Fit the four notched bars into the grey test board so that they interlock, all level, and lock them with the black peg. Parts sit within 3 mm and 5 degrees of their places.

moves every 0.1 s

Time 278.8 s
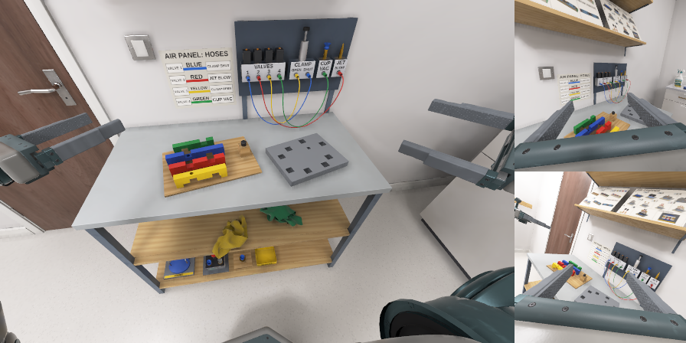C545 R579556340430507571568477570128e633627255 L416560350550507586586482452128e374629250

R500499499 L500499499
B501503500
B505512500
B510524500
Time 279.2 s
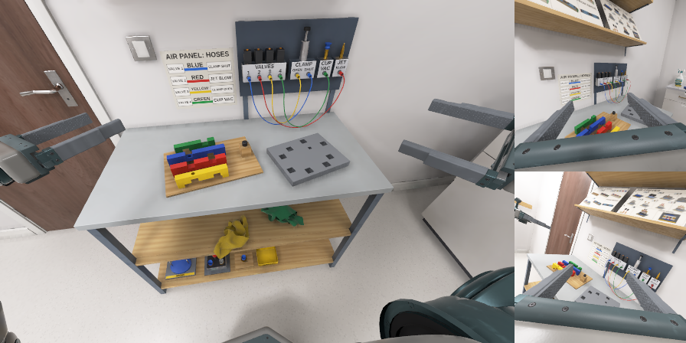C545 R578556340429507571568477570128e632627255 L416560350550507586586483452128e374629250

B514535500
B518545500
B521553500
B523558499
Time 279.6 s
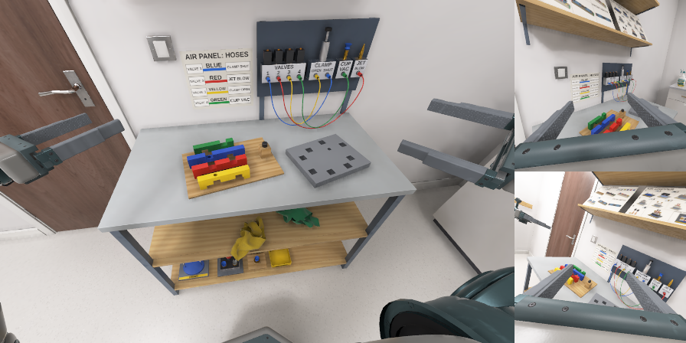C545 R578556340429507571568477570128e633626255 L416560350550507586586482452128e374629250

B524560499
B525560500
B523558500
B521553500
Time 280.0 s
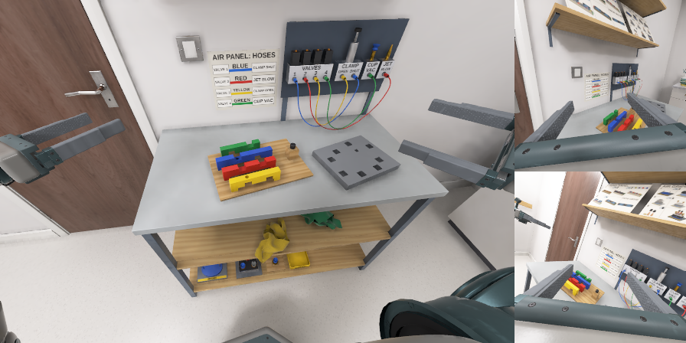C545 R579556340430507571568477570128e637626254 L416561350550507586586482452128e378629250

B518545500
B515536500
B510525500
B505513500
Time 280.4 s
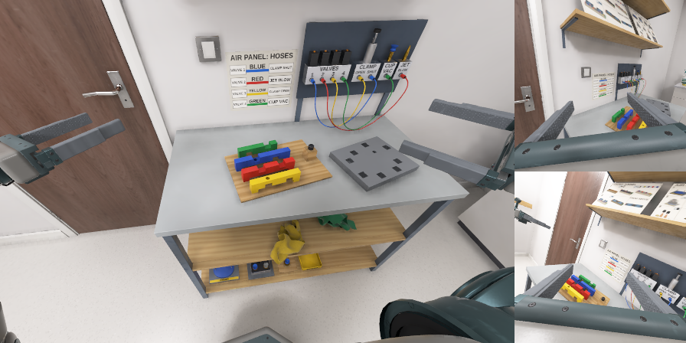C545 R579555339430507571568477570128e635627254 L417561350550507586586482451128e376629250

hold
hold
hold
hold
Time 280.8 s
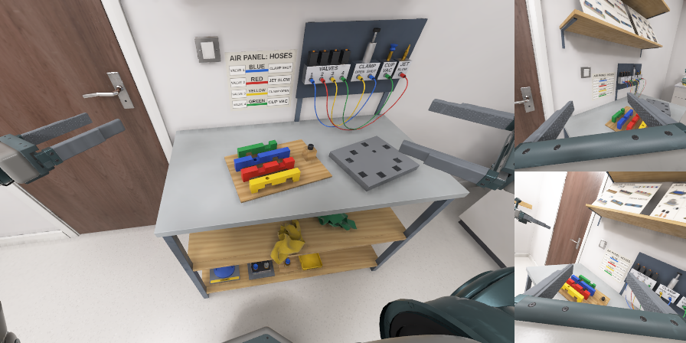C545 R579556340430507571568477570128e632627255 L416560350550507586586482452128e374629250

hold
hold
R500499498 L500499498
hold
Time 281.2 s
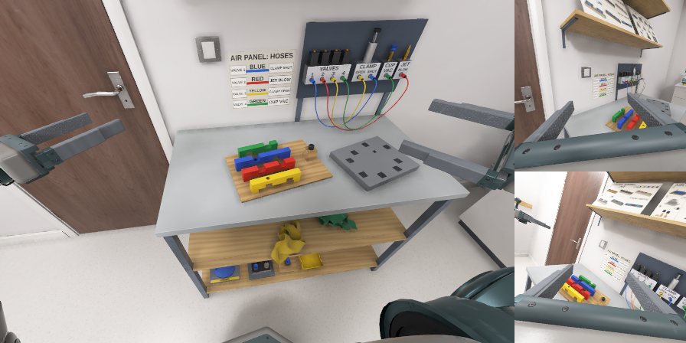C545 R579556340430507571568477570128e633627255 L416560350550507586586482452128e374629250

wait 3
R499499499
R499500500499499501500
R497500501498499502500
R495501503497498504500e498502507
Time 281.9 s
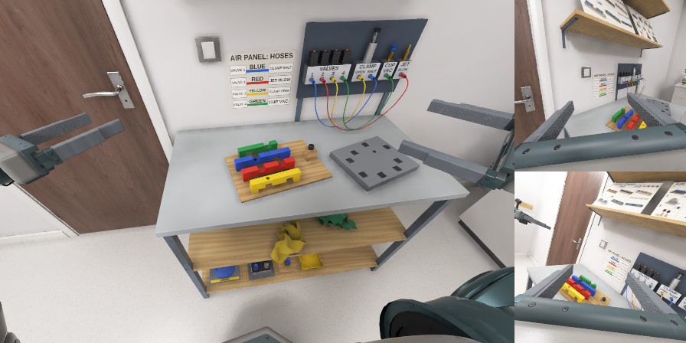C545 R578556340429507570567478571128e633626255 L416560350550507586586482452128e374629250

R493501505496498505500e496503511
R492502507494497506500e495504514
R489503508493496507500e494504516
R487504509491495508500e494504517
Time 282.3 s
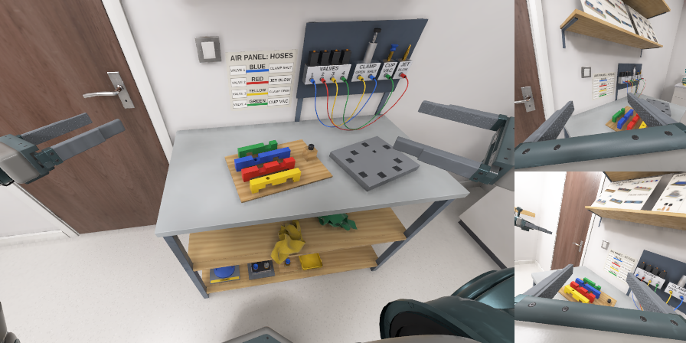C545 R576557342426507567566487574128e632628259 L416560350550507586586482452128e374629250

R484505510490495509500e493505519
R482505512488494510500e493504522
R480505513487494511500e491505524
R477505514486493511500e490504527
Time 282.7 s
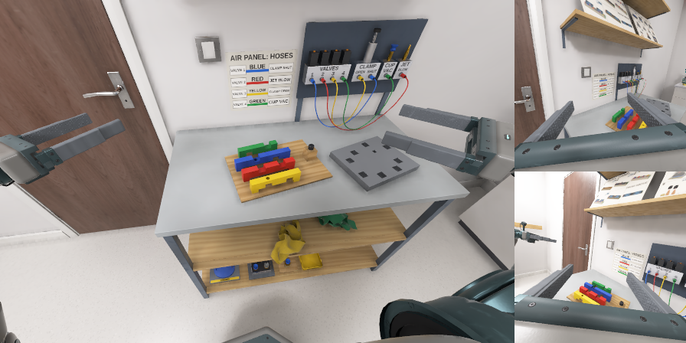C545 R571559346422506562562502578128e629629266 L416560350550507586586482452128e374629250

R473506515484492511500e489504529
R470506516483491511500e488503531
R467506516482490511500e488502533
R464506516480490511500e487501535
